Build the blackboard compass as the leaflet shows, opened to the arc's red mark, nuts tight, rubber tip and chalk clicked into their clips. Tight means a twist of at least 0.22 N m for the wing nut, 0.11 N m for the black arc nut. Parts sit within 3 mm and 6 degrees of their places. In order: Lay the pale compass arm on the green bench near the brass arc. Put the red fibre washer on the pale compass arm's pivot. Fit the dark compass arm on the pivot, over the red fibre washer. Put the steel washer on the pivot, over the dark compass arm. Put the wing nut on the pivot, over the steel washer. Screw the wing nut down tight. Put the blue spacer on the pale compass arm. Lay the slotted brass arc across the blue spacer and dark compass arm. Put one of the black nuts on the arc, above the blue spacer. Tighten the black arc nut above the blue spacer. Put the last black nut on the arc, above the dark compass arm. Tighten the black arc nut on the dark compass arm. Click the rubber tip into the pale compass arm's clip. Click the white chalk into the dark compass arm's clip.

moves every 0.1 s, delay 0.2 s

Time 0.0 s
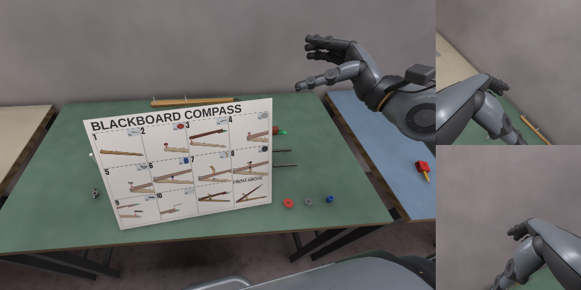C552 R545557348413527540532471590096t517487622i529606624m506607625r482607621e615588234 L392568311567529569573493432096t517513622i529394624m506393625r482393621e400601190 E487551

hold
Re506489498
Re513473495
Re515464495
R500499500e513465496
Re509471498
Re506477498
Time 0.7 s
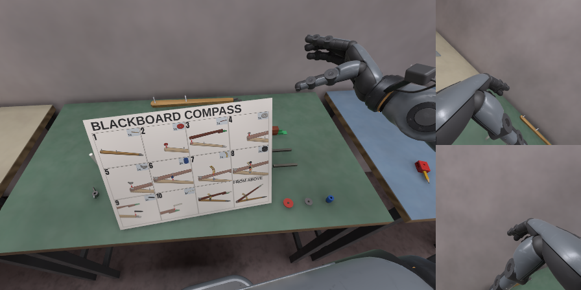C552 R545557348413527540532471590096t517487622i529606623m506607625r482607621e620574233 L392568311566529569573493432096t517513622i529394624m506393625r482393621e400601190 E487551

hold
hold
hold
R499493500
R498485501
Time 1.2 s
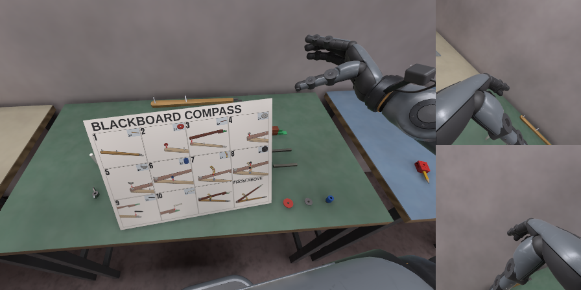C552 R545557348413527540532471590096t517487622i529606623m506607625r482607621e622569232 L392569311566529569573493432096t517513622i529394624m506393625r482393621e400601190 E487551

R497474501
R495464502e506463508
R492453502e505461511
R491446502e501471516
R491443503e501489524
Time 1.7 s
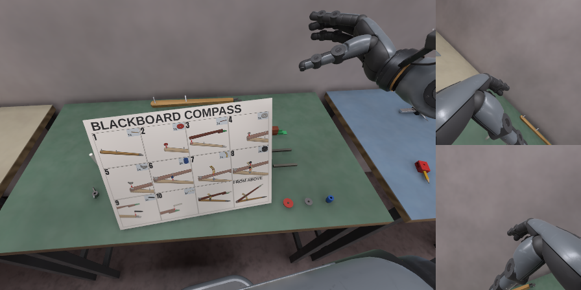C552 R543544349413528540532471590096t517487622i529606623m506607625r482607621e624556235 L392568311566529569573493432096t517513622i529394624m506393625r482393621e400601190 E487551

R490442504e501495530
R487445506e498481531
R481450508
R471460510
R463472513
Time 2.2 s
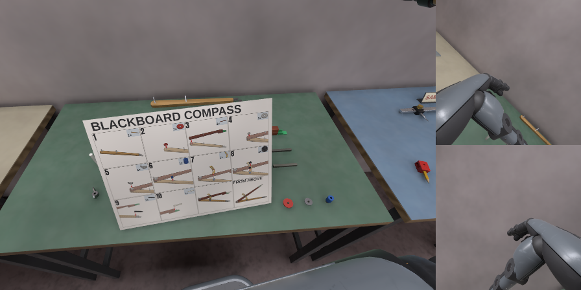C552 R535512352413528540532471590096t517487622i529606623m506607625r482607621e624542251 L392568311566529569573493432096t517513622i529394624m506393625r482393621e400601190 E487551

R458488516501500501500
R458502517
R463513515
R470518512
R479517508
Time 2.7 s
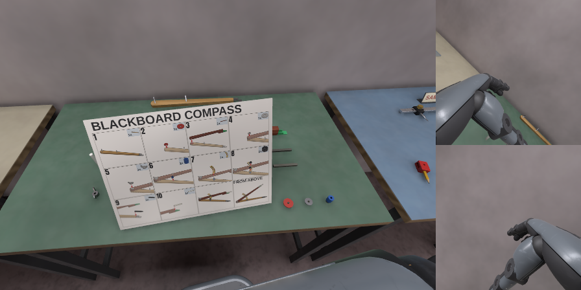C552 R515508360412527540532471590096t517487622i529606623m506607625r482607621e616525266 L392568311566529569573492432096t517513622i529394624m506393625r482393621e400601189 E487551

R488513505
R495507502
hold
hold
hold
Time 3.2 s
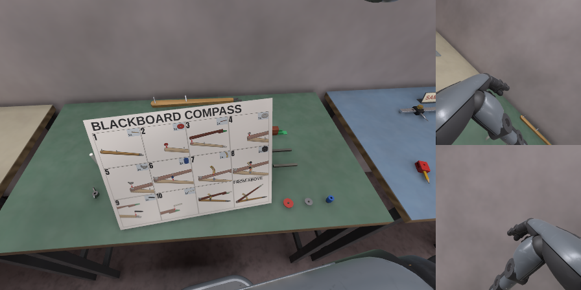C552 R508513362412527540532471590096t517487622i529606623m506607625r482607621e612520270 L392568311566529569573493432096t517513622i529394624m506393625r482393621e400601190 E487551

hold
R500496500e500497500 L500496500e500496500
R501489500e500490500 L500488500e500489500
R501482500e500482500 L500480500e499481500
R500475499e500478500 L500475500e498477501
R500472499e499477500 L500473499e497476501
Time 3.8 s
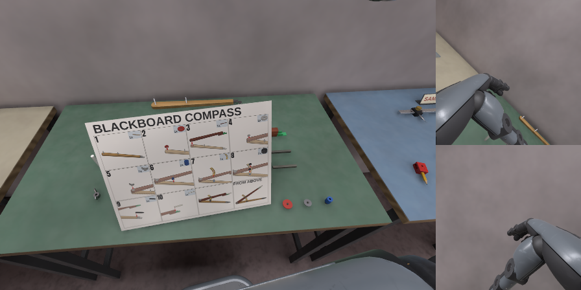C552 R508513362412527540532471590096t517487622i529606623m506607625r482607621e612520270 L392568311566529569573492432096t517513622i529394624m506393625r482393621e400601190 E487551

R500476500e500479500 L500477500e499478500
R500479501e500479500 L500479500e500479500
R501481501e500479500 L500480500e501480500
R500479500e500479500 L501480500e500479500
R500480500e500480500 L501480500e500480500
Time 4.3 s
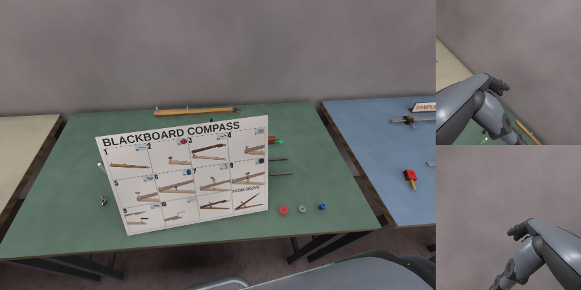C552 R508512362412527540532471590096t517487622i529606623m506607625r482607621e612520270 L392566311566529569573492432096t517513622i529394624m506393625r482393621e399601190 E487551

R500483500e500481500 L500483500e502481499
R500489500e501483499 L500489500e504485499
L500496500e504493499
hold
hold
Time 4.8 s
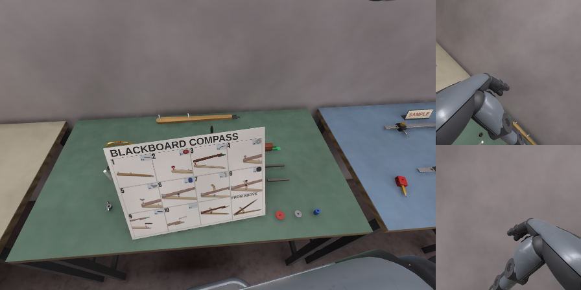C552 R508514362412527540532471590096t517487622i529606623m506607625r482607621e612520270 L392569311567530569573493432096t517513622i529394624m506393625r482393621e400601190 E487551

hold
hold
B500500501
B500500505
B500500512
B500500520
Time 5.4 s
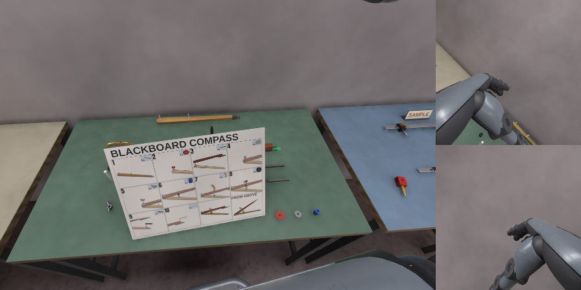C552 R508514362412527540532471590096t517487622i529606623m506607625r482607621e612520270 L392568311566529569573493432096t517513622i529394624m506393625r482393621e400601190 E487551

L499500499 B500500528
B500500535
B500500541
R499499499 B500500546
B500500551
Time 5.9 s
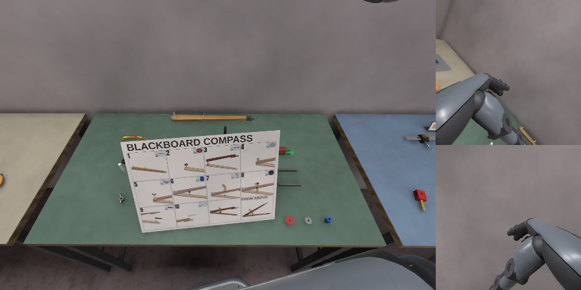C552 R508514362412527540532471590096t517487622i529606623m506607625r482607621e612520270 L392568310566529569573493432096t517513622i529394624m506393625r482393621e400601190 E487551

R499500500 L499500499 B500500557
B500500563
R499500500 B500500568
B500500571
B500500575
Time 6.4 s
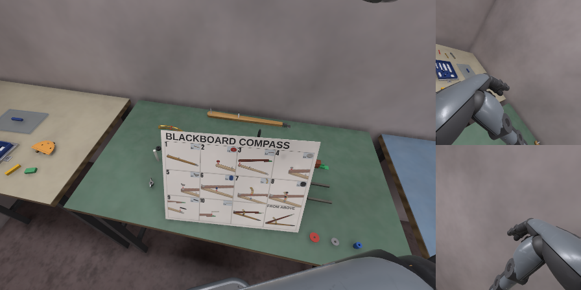C552 R508514362412527540532471590096t517487622i529606623m506607625r482607621e612520270 L391568310566529569573493432096t517513622i529394624m506393625r482393621e400602189 E487551

B500500578
B500500582
B500500584
B500500585
B500500585
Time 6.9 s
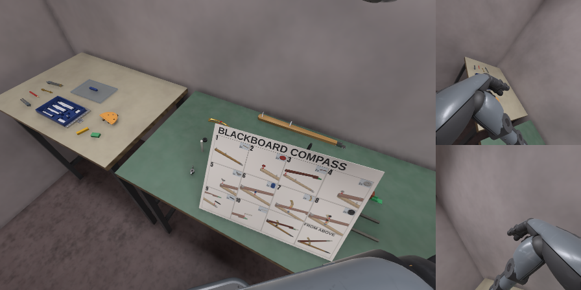C552 R508514362412527540532471590096t517487622i529606623m506607625r482607621e612520270 L391568310566529569573492432096t517513622i529394624m506393625r482393621e400602189 E487551

L500499499 B500500586
B500500586
B500500585
L500500500 B500500582
B500500580
